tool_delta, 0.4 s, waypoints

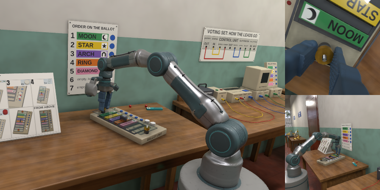R -181 487 1314, -4 100 -8, -52 -8 -85, 25. Base. Camera 551, 3 28 96, 100 -10 0

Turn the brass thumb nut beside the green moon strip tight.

R490494499499491607475 B500500500
